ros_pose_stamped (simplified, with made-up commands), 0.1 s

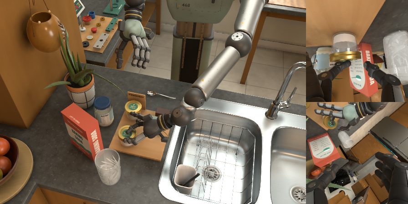R 609 -229 375, 77 2 -64, 40 76 50, 84, tips 0 -52 145, 23 50 147, 0 50 147, -23 50 147. L 702 -231 88, 9 -85 -53, 99 0 17, 28, tips 0 24 145, 23 -102 129, 0 -21 146, -23 -103 129. Base. Camera 1391 -50 1062, -67 -8 -74, -13 99 0
right_pose: {position: {x: 0.6088, y: -0.2286, z: 0.3749}, orientation: {x: 0.307, y: 0.851, z: 0.153, w: 0.398}}
right_gripper: {position: 0.0844}
right_thumb: {thumb_x: 0.0000, thumb_y: -0.0520, thumb_z: 0.1449}
right_index: {index_x: 0.0230, index_y: 0.0495, index_z: 0.1469}
right_middle: {middle_x: 0.0000, middle_y: 0.0501, middle_z: 0.1467}
right_ring: {ring_x: -0.0230, ring_y: 0.0499, ring_z: 0.1467}
left_pose: {position: {x: 0.7021, y: -0.2308, z: 0.0884}, orientation: {x: 0.646, y: 0.588, z: -0.286, w: 0.393}}
left_gripper: {position: 0.0281}
left_thumb: {thumb_x: 0.0000, thumb_y: 0.0243, thumb_z: 0.1446}
left_index: {index_x: 0.0230, index_y: -0.1025, index_z: 0.1293}
left_middle: {middle_x: 0.0000, middle_y: -0.0215, middle_z: 0.1461}
left_ring: {ring_x: -0.0230, ring_y: -0.1026, ring_z: 0.1291}
base: {forward: 0.0000, left: 0.0000, turn_left: 0.000}

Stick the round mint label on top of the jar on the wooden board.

right_pose: {position: {x: 0.6097, y: -0.2291, z: 0.3744}, orientation: {x: 0.307, y: 0.851, z: 0.153, w: 0.398}}
right_gripper: {position: 0.0851}
right_thumb: {thumb_x: 0.0000, thumb_y: -0.0521, thumb_z: 0.1449}
right_index: {index_x: 0.0230, index_y: 0.0499, index_z: 0.1469}
right_middle: {middle_x: 0.0000, middle_y: 0.0508, middle_z: 0.1466}
right_ring: {ring_x: -0.0230, ring_y: 0.0497, ring_z: 0.1467}
left_pose: {position: {x: 0.7045, y: -0.2241, z: 0.1003}, orientation: {x: 0.645, y: 0.593, z: -0.278, w: 0.395}}
left_gripper: {position: 0.0430}
left_thumb: {thumb_x: 0.0000, thumb_y: 0.0319, thumb_z: 0.1451}
left_index: {index_x: 0.0230, index_y: -0.1018, index_z: 0.1294}
left_middle: {middle_x: 0.0000, middle_y: -0.0318, middle_z: 0.1467}
left_ring: {ring_x: -0.0230, ring_y: -0.1024, ring_z: 0.1294}
base: {forward: 0.0000, left: -0.0001, turn_left: 0.000}
